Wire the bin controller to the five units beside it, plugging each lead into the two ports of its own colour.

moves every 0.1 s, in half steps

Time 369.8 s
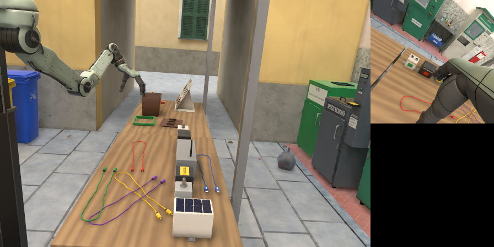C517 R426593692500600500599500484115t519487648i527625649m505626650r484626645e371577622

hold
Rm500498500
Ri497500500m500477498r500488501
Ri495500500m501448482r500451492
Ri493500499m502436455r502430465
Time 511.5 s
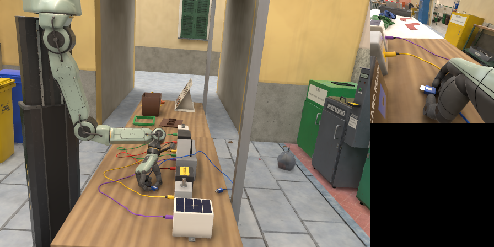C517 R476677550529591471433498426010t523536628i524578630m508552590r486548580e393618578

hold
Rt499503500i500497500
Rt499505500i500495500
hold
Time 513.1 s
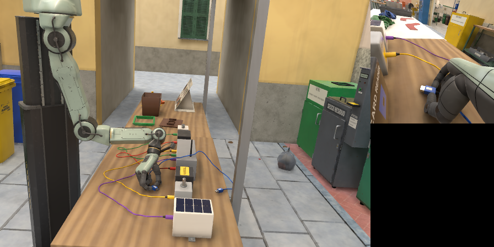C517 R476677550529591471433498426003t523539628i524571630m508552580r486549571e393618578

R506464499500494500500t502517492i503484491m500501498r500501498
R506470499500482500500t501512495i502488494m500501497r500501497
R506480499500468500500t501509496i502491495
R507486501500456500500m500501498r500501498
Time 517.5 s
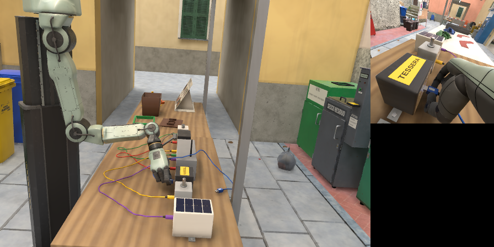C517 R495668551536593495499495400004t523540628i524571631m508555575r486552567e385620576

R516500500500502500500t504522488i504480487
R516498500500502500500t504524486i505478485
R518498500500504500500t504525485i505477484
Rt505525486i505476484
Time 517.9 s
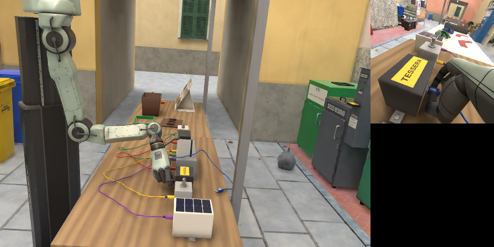C517 R497668551536593495497495400003t521540628i525571631m508554575r486552567e388620576

R513498502
R510498502
hold
hold
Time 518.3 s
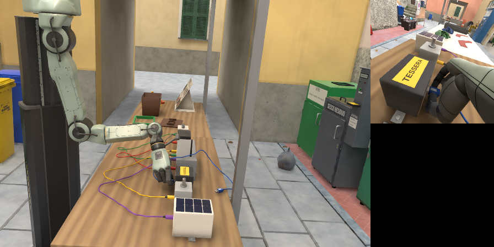C517 R497668551536593495497495400003t521541628i524571631m508554575r486552567e388619576

R503500501t504516492i503485491
R497500499t501503499i501497499
R497502499t500499500i500501500
R497502499500502500500
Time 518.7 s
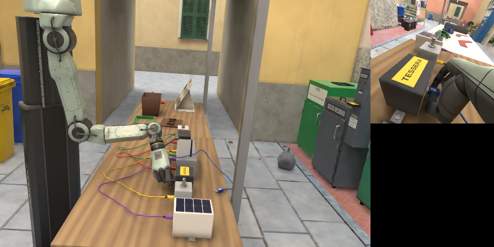C517 R497668551536593495497495400004t521539628i524572631m508554575r486552567e387620576

R490502498501502497500t500499500i500501500
R481502499503502496500t500499500i500501500
R478502501503504496500t499496500i499503500
R478502501503504496500i499504500
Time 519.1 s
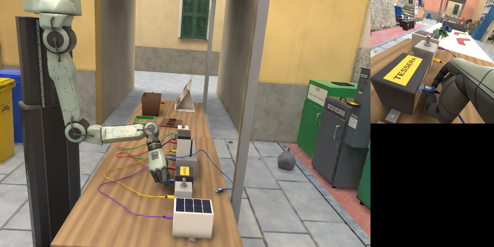C517 R493668551539592495494497400008t521537628i524575631m508554575r486552567e384620576

R478504501503504496500t500498500i500502500
R482502500502502495500t501500500i500501499m500499506r500498505
R489502501t501501500m500498509r500497508
Rm500498509r500497508
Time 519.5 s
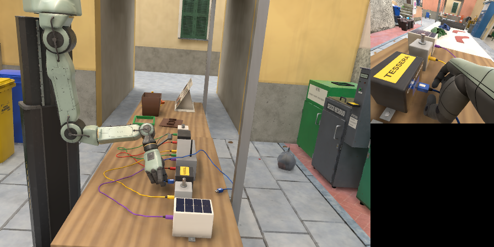C517 R490669551541591496493498400009t522536628i524576630m508552583r486549573e379621576

Rm500500507r500499507
Rm500501505
Rr500500503
R502504495
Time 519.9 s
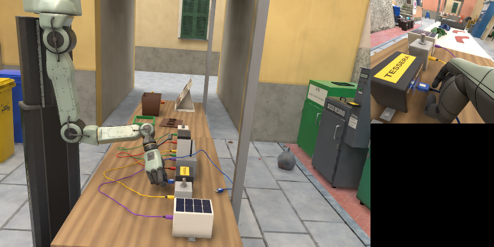C517 R490669551541591496493498400009t522536628i523577630m508553588r486548579e379621576

R503508489501502502500m500500501r500500501
hold
R501502497
hold
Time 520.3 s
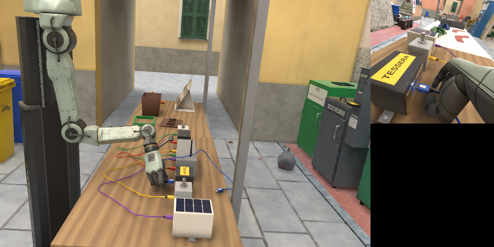C517 R491670549540591496492499400009t522536628i523577630m508552589r486548580e380621576

hold
Rt500501500i500499500
Rt501504500i501495500
hold
Ri500495500
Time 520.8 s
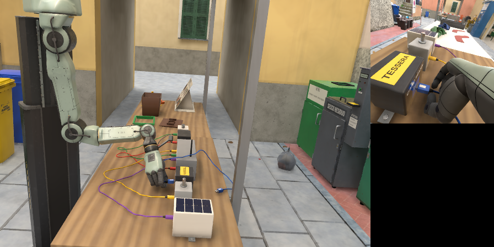C517 R490670549540591496492499400004t522539628i524573630m508552589r486548580e380621576

Ri500496500
Rt500501500i501496500
Rt500502500i501495500
Rt500504500i501495500
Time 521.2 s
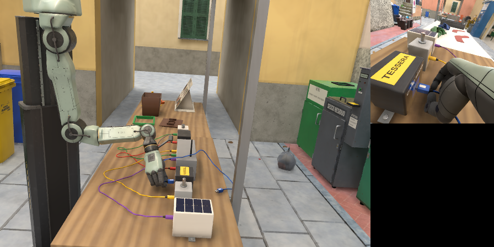C517 R490670549540591496492499400000t523541628i525568630m508552589r486548580e380621576

Rt500504500i500495500
Rt500499500i500496500
Ri500496499
Rt500503499i500498499
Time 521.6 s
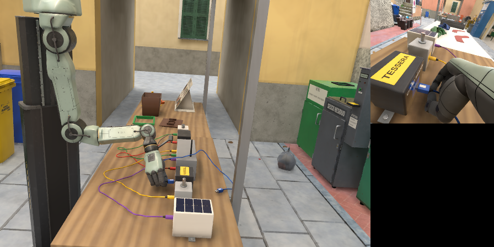C517 R490670549540591496492499400000t522541629i525563631m508552589r486548580e380621576

Rt501508497i501495497m500500497r500500497
Rt501509497i501495497m500500496r500500496
hold
Ri501494497m500500496r500500497
